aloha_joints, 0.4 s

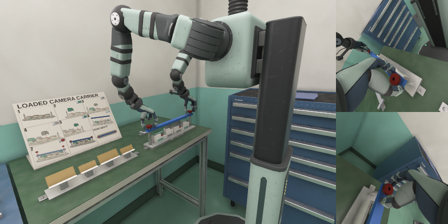R joints 109 -5 31 101 64 -23 106, 399 -195 117, -1 0 -100, -28 -96 0, 43, tips 12 12 105, 20 67 105, 6 67 105, -8 34 55. L joints 115 15 0 103 -28 -28 -109, 400 159 116, -1 1 -100, 28 96 0, 42, tips 13 -12 104, 20 -67 105, 6 -67 105, -8 -34 55. Torso joints 817. Base. Camera -203 680 391, 65 -72 -25, -75 -66 -4
[2.005, 0.264, 0.006, 1.795, -0.491, -0.489, -1.904, 0.53, 0.013, -0.012, 0.104, 0.020, -0.067, 0.105, 0.006, -0.067, 0.105, -0.008, -0.034, 0.055, 1.902, -0.080, 0.548, 1.768, 1.117, -0.405, 1.856, 0.53, 0.012, 0.012, 0.105, 0.020, 0.067, 0.105, 0.006, 0.067, 0.105, -0.008, 0.034, 0.055, 0.817, 0.000, 0.000, 0.000]

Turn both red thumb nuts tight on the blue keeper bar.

[2.053, 0.447, 0.072, 2.114, -0.365, 0.203, -1.437, 0.53, 0.012, -0.012, 0.104, 0.020, -0.066, 0.105, 0.006, -0.067, 0.105, -0.008, -0.034, 0.054, 1.977, -0.155, 0.463, 2.115, 1.013, 0.204, 1.473, 0.53, 0.012, 0.012, 0.105, 0.020, 0.068, 0.105, 0.006, 0.067, 0.105, -0.008, 0.034, 0.055, 0.817, 0.000, 0.000, 0.000]
